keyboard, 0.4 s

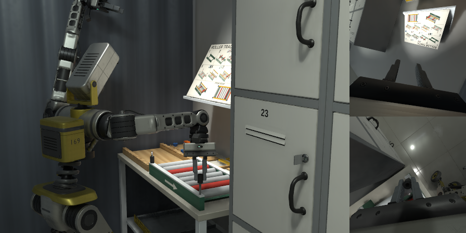R 86 432 1306, 2 96 -29, -100 0 -6, 19. L -261 -207 1879, 93 28 -24, 21 13 97, 41. Camera 551, 0 16 99, 100 1 0

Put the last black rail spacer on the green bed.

R> f3 w1 x19
